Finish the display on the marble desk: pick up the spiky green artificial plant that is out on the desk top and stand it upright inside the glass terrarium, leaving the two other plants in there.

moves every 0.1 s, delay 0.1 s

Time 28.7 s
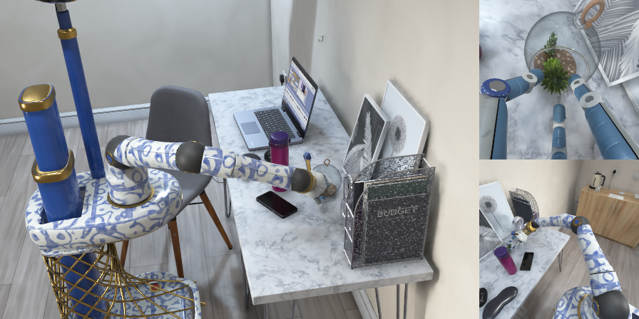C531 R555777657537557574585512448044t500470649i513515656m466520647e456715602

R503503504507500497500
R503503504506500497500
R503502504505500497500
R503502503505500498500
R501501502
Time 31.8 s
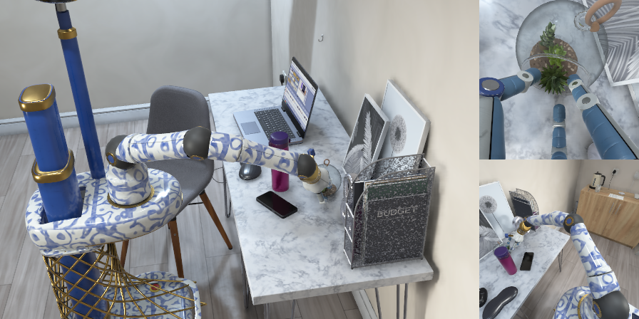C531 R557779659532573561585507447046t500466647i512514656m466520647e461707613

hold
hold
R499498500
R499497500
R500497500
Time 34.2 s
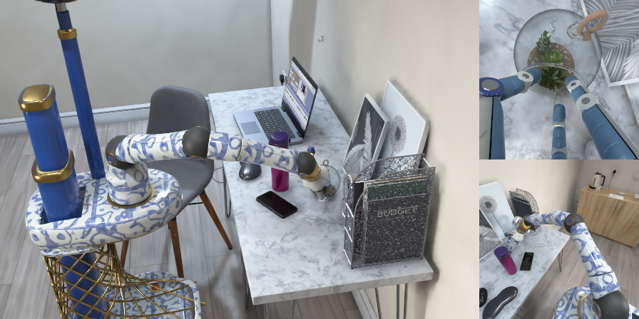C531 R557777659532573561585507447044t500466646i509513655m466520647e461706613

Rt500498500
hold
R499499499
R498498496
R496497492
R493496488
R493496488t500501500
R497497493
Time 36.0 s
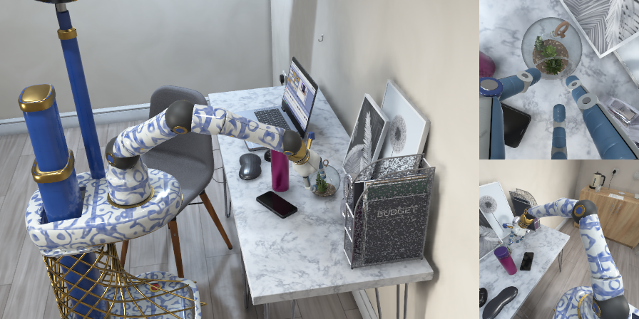C531 R551761655540580545554519418044t500466646i510513655m466520647e450682621

R499481518499524509500
R499483517500525509500
R500485516500524509500
R501488515501525509500
R502491513501525508500
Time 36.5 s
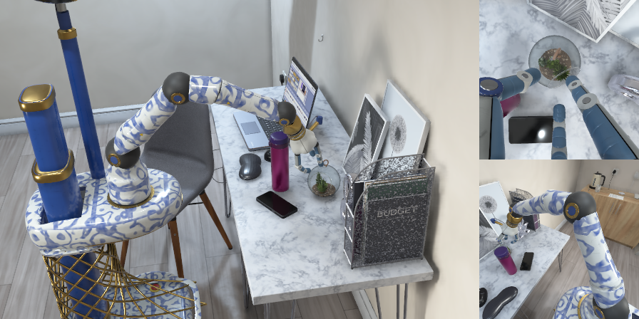C531 R550753664542587526508525404044t500466646i510513655m466520647e448672641

R502494510501523507500
R501497506500514505500
R500499502499505502500
R500500500
R500501500500500500500
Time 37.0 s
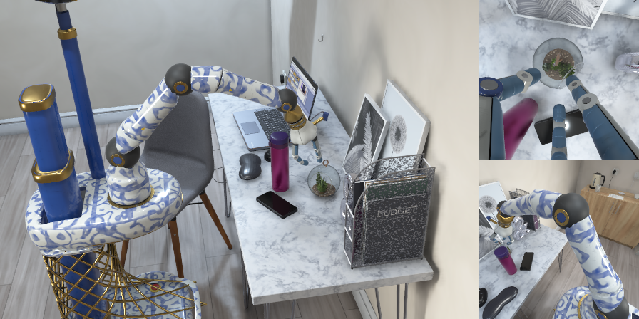C531 R551751666540590518485526404044t500466646i510513655m466520647e448671649

Ri501500500
Rt500493503i510504502m495503502
Rt500477504i530514502m483510503
Rt500462502i546521497m472516501
Rt500465498i547522490m471517498
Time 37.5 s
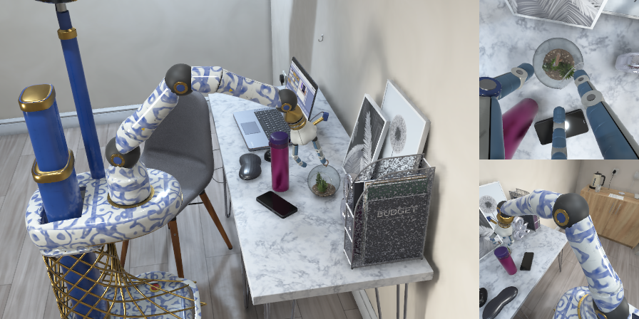C531 R551752666540590518485526405089t500443651i534524658m449529650e449672648

Rt500476496i534516490m480512497
Rt500488497i521510491
hold
hold
R503517503t500504500i500500499m501499500
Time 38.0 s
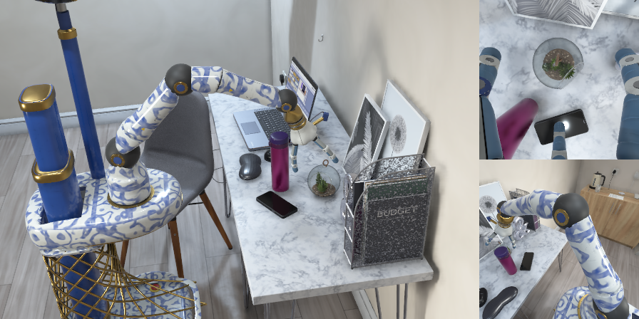C531 R551752666540590518485526405142t500418647i570541647m430541647e449672648

R506534505t500504501i497498501m503498501
R509539506t500513503i484491505m516490505e517517498
R509535505t500502499i498499499m502498499
R509531505t500507501i491494502m509494502
R509529505t500495498i507504497m493504497
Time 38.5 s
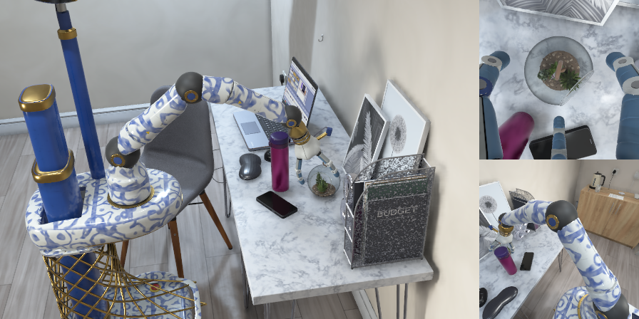C531 R555770669540590518485526405128t500427648i562536649m438535649e457680649

R509524504t500502500i497498500m503499500
R508519503t500496498i505503497m495503497
R504510502i504502498
hold
hold
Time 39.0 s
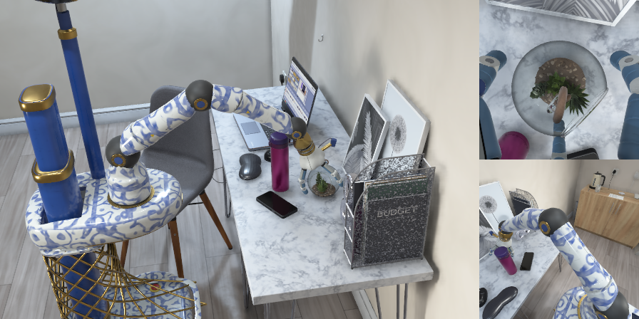C531 R558778670540590518485526405136t500424646i566538647m435538647e462686650

R500500500
Rt500505500i498499500m502499500
Rt500511500i493496500m507496500
Rt500513500i490494500m510494500
Ri490495500m510494500
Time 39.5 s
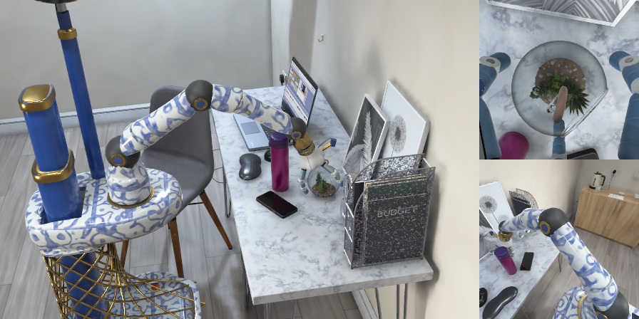C531 R558779671540590518485526405119t500434646i560534647m441534647e462686650

Rt500505500i491495500m509495500
Rt500503500i496498500m504498500
Rt500504500i501500500m499501500
Rt500498501i494496501m507496501
Rt500503501i486492500m515491500
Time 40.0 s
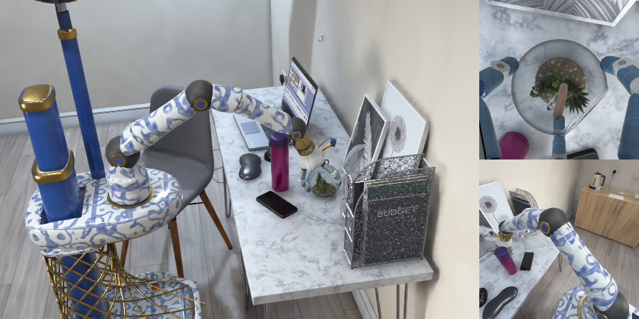C531 R558779671540590518485526405108t500438647i554531647m446531647e462686650

Rt500508501i480489499m521488499
Rt500511501i482492500m518491500
Ri483493500
Rm517492500
Ri483492500
hold
R500499500500499500500
R500496502500495500500
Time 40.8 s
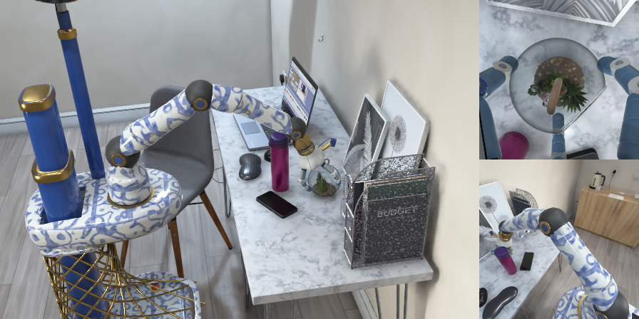C531 R558778670540590518485526405105t500438648i552529647m448529647e462686649

R501492504500491501500
R501492505500487501500
R501494506500485500500
R502497507500484500500
R502498507500484500500
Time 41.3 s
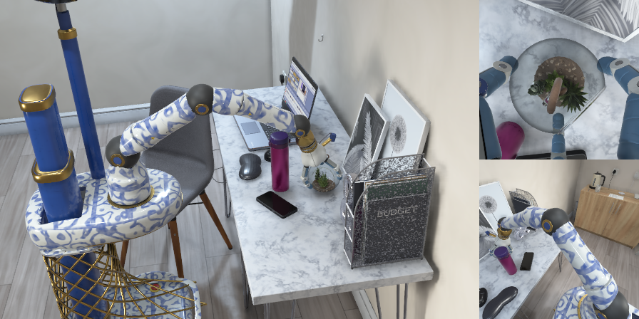C531 R559776674534590527509525404105t500438648i552529647m448529647e463689645

R502499507501483500500
R501499507501483500500i484491499m517491499
R501500508501484500500
R501501508500484500500
R502504507500484500500
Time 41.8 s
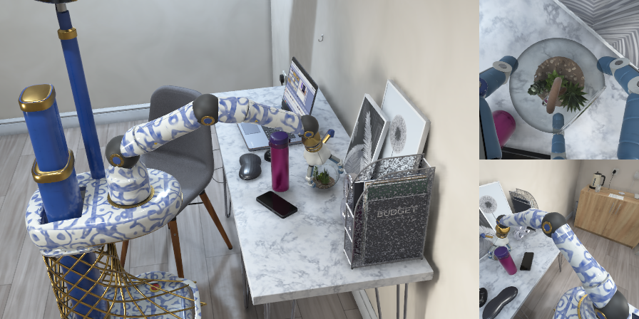C531 R559776678524590536538525411105t500437648i552528647m448528647e467696643

R502505508501484501500
R501506506501489500500
R500506503500495500500
R500504500
R500502500
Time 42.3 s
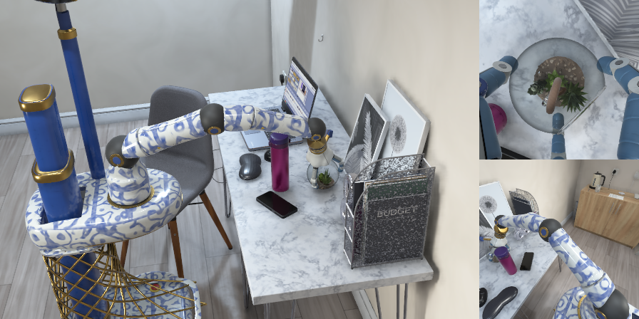C531 R559778681518590540552526419105t500437648i552528647m448528647e471703643

R500502500500500500500
hold
R500499500
hold
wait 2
R500500500t500509500i486492500m514492500
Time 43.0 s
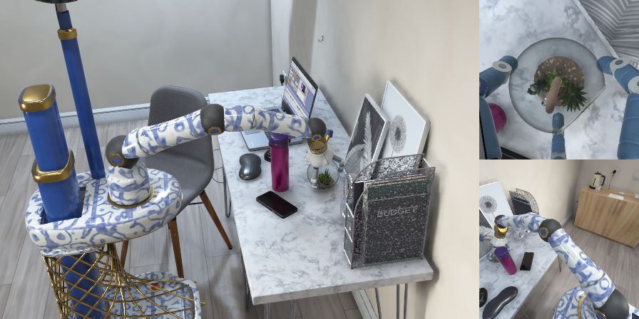C531 R560778681518590540552526419107t500436647i553528647m447529647e471703643

Rt500504500i494497500m506497500
Rt500499500i501500500m500501500
Ri501501500m499501500
Rt500499500i501501500m499501500
Rt500498500i502501500m498501500
Rt500496500i504502500m496502500
Rt500492500i508506500m490506500
Rt500490500i511508500m487509500
